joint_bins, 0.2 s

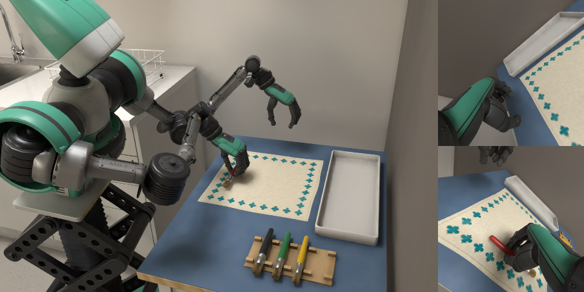R joints 76 -13 -88 84 28 -98 94, 414 214 24, 0 0 -100, 100 -4 0, 12, tips 15 33 124, 20 60 126, 4 59 125, -13 56 122, -28 57 109. L joints 37 24 15 102 31 -99 -16, 553 377 110, -1 0 -100, -98 18 1, 44, tips 15 -18 124, 21 -76 125, 4 -76 125, -12 -77 122, -28 -79 109. Torso joints 204. Base. Camera 605 -842 705, -19 85 -49, 98 19 -6

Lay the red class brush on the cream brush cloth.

126 128 125 126 127 132 130 0 128 128 128 128 128 128 128 128 128 128 128 128 128 128 128 128 128 128 128 128 128 128 116 128 128 128 128 128 128 128 128 128 128 128 128 128 128 128 128 128 128 128
